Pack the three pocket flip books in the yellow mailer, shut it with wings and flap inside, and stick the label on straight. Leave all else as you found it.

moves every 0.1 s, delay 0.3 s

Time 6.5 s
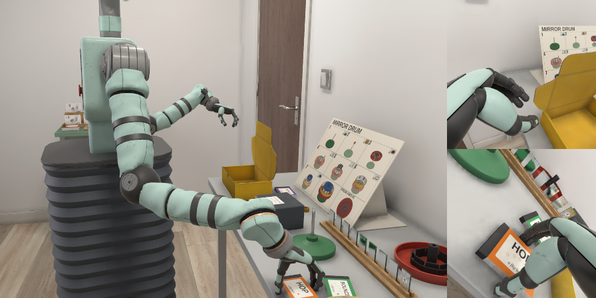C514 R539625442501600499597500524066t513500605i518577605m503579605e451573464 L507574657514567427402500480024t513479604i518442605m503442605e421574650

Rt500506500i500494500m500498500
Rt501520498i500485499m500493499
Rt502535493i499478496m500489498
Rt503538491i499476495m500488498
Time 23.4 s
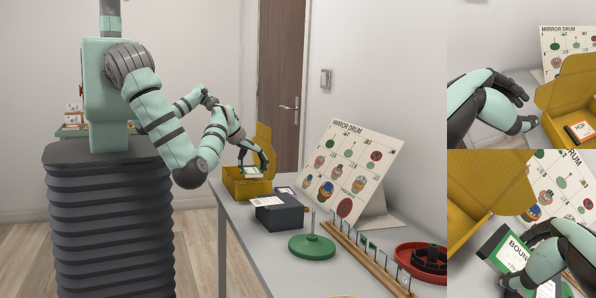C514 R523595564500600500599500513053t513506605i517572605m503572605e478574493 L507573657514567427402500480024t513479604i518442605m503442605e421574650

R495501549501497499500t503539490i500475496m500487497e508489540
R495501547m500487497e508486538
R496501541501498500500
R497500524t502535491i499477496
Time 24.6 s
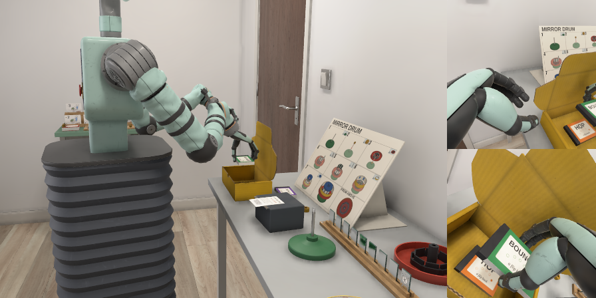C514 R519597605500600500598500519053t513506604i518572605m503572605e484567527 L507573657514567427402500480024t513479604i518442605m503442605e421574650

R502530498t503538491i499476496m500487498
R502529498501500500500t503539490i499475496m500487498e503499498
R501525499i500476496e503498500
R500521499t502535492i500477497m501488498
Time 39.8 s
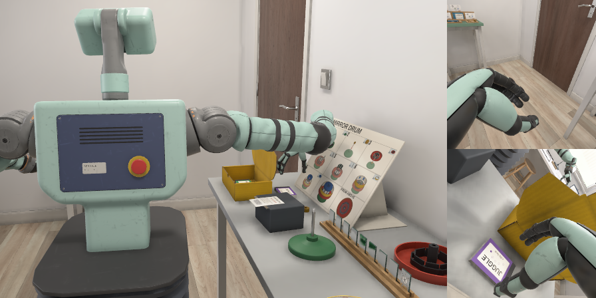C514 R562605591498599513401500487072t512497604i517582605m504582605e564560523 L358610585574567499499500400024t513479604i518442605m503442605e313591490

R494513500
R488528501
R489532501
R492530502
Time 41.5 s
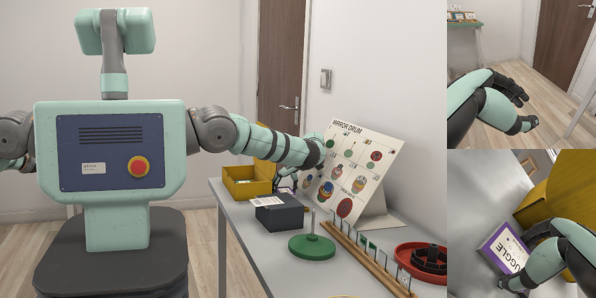C514 R557625594498599514401500486057t513505605i517575605m504574605e559572527 L358610584574567499499500400024t513479604i518442605m503442605e313591489

Rt503535490i500473495m500484497
hold
Rt502534491i500475496
Rt501529494i500480498m500488499
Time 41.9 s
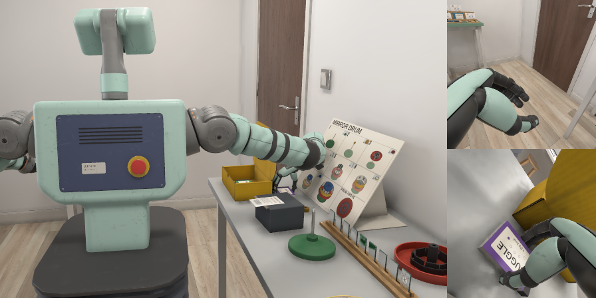C514 R557625594498599514401500486052t513510605i517574606m503574605e559572527 L358610584574567499499500400024t513479604i518442605m503442605e313591490

Rt501523496i500484499m500491499
R501497499t500514499i500490500m500494500 L500496500
R502486498t499509499i500493500m500496500 L502482505500498500500
R503472495501501500500t499507500i500495500 L503467510500497500500
R504465489500504500500t500512499i500493500m501495499 L503459512500496500500
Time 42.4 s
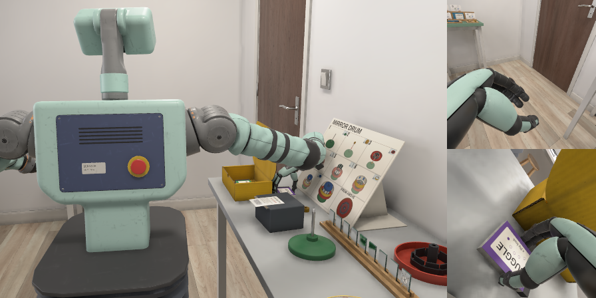C514 R557625594498599514401500486052t513508605i517573605m503573605e559572527 L358610584574567499499500400024t513479604i518442605m503442605e313591490

R506463483500507500500t501521497i500487499m501492499 L504455513500495500500
R509467475500512500500t502534492i500479497m500488498 L505453514500495500500
R511471469500516501500t503537490i500476496m500487497 L504453514501495499500e495479522
R511474467500518501500t503538490i500475496m500485497 L504459512501495499500e497482520
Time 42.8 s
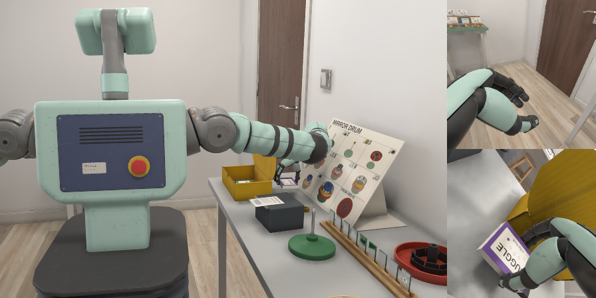C514 R559613591499599514400500491053t512507605i517573605m504573605e562566522 L360595590574567503504499400024t513479604i518442605m503442605e310585494

R510475467499518501500t503535491i500476497m500486498 L503468510500496500500e498484517
R510475468499518501500t502531493i499480497m500488498 L501481506
R511476468500519500500t502524496i499484499m500490499
R511476467500519500500t501518498i499488499m500492499
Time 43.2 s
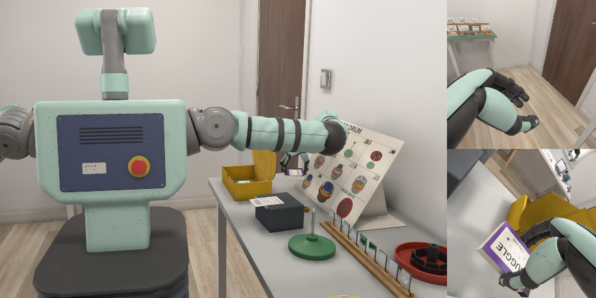C514 R564601578503599514401500516051t512508605i518572605m504573605e569555504 L362577596574567508511500401024t513479604i518442605m503442605e307575503

R511475467499518501500t501513499i500491500m500494500
R511476468499517501500t501511499i500493500m500495500
R510479472500516500500
R506487483499510500500t501519498i500488500m500492499
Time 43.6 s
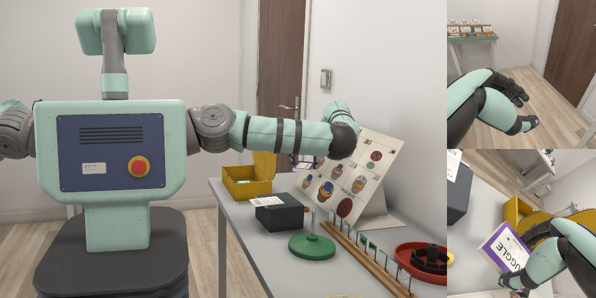C514 R569589563507599513411500546053t513507605i517573605m504573605e568552480 L362574597574567509512499401024t513479604i518442605m503442605e307572506

R502495493t502531494i500480498m500488498
Rt503538490i500475496m500485497
Rt503539489
hold
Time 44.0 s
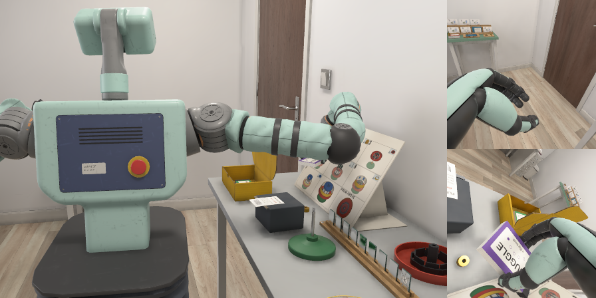C514 R572584555509599511419500559053t513507605i517573606m504573606e566551471 L362574597574567509512500401024t513479604i518442605m503442605e307572506

Rt502535491i499478496m500487497 B501502497
Rt501529494i499481498m500489498 L499498498 B503505490
Rt501522497i500486499m500491499 B505508483
Rt500516498i500490499m500493499 B506511477
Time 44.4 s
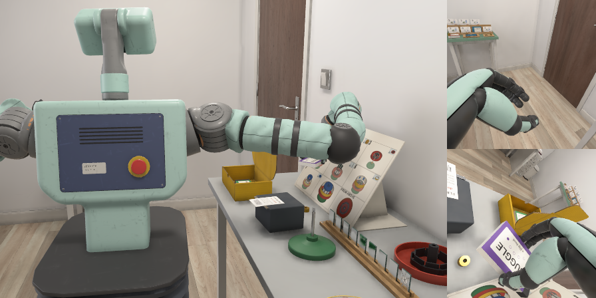C514 R572584555508599511419500559051t513508605i518572606m504572605e566551471 L362574597574567509512500401024t513479604i518442605m503442605e307572506

Rt500512499i500493500m500495500 B508515471
Rt500510499i500494499m500496499 B511518464
Rt500512499i500493500 B513520458
Rt501520498i500488500m500493499 B514523453
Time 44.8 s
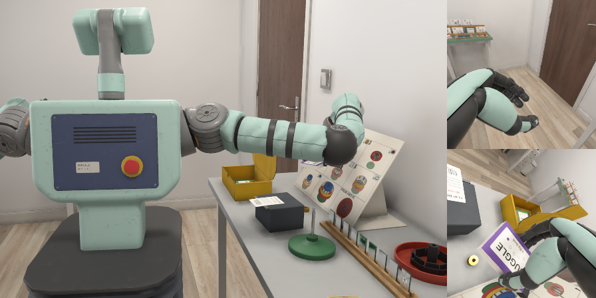C514 R572584548509599510423500563053t513507605i517572605m503572605e562551466 L365574603574567504506499400024t513479604i518442605m503442605e305572514

Rt502531494i500481498m500489498 B516526447
Rt502536492i500477497m500487498 B517529441
Rt502536491i499476496m501486498 B519531437
Ri499477496 B521532433
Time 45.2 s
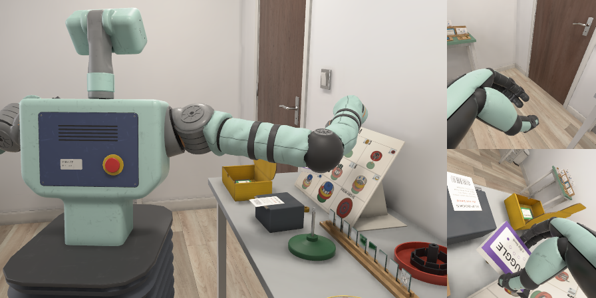C514 R571584534510599509432500573053t513507604i517573606m503573605e551551455 L374574617574567494492500400024t513479604i518442605m503442605e302572535

Rt502533492i499479497m500487498 B522534429
Rt502529494i500482498m500489498 B522536427
Rt501523496i500485499m500491499 B523537424
Rt501518498i500489499m500493499 B525538421
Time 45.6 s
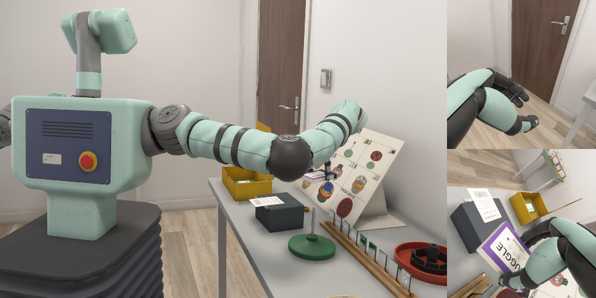C514 R566584513512599507448500586052t513508605i517572605m504572605e531551440 L389574634571567479472500404024t513479604i518442605m503442605e302572567

R499498500t500515498i500491499m500494499 B525538420
Rt500513499i500493500m500495500 B525539418
Rt500512499 B526539418
Rt501517498i500490499m500493499 B526539418
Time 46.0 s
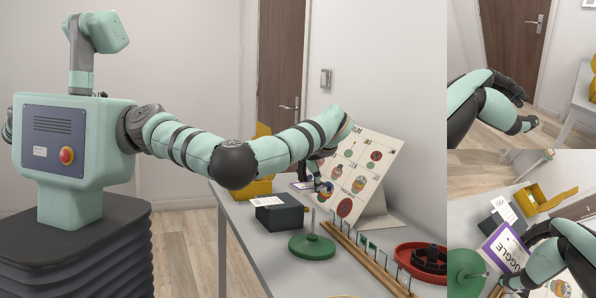C514 R554584490513599504470500595052t513507605i517572605m503573605e503551428 L411574650564567463450500413024t513479604i518442605m503442605e310572605

Rt501525496i500484498m500490498 B525539419
Rt502533493i499479498m500487498 B525538421
Ri499480498m500488498 B524537422
Rt502531494i499481498m500489498 B523536424
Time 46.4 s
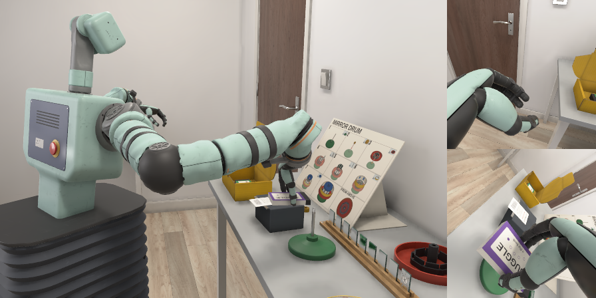C514 R536584470514599500496500600053t513507604i518572605m503573605e471551423 L438574661553567448430499429024t513479604i518442605m503442605e330572643

Rt502529495i500483498m501490498 B523535428
Rt502526496i500484499m501491499 B522534431
Rt501522497i500487499m501492499 B520532435
Rt501520498i500489499m500493499 B518529439
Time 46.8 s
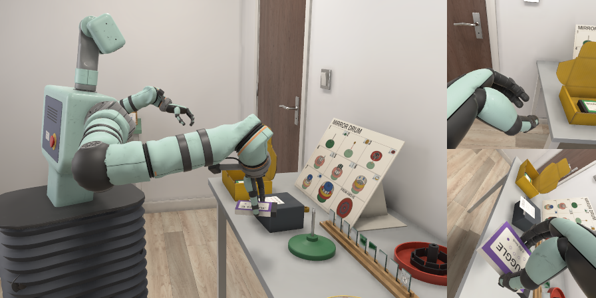C514 R515584456513599497520500598052t513507604i517572605m503572605e440551425 L466574664539567437415500448024t513479604i518442605m503442605e357572673

Rt501518498 B517527444
Ri500490499m500494499 B515525450
Rt501519498m500493499 B513522455
Rt502524497i499486499m500492499 B512519460
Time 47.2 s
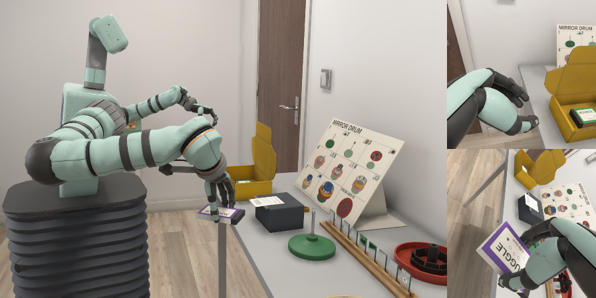C514 R494584448512599494541500591053t513507605i518572605m504572605e411551436 L491574662524567430405500467024t513479604i518442605m503442605e390572697

Rt502529495i499483498m500490498 B510516467
Ri499482498m500489498 B508513473
B506510480
B503507487
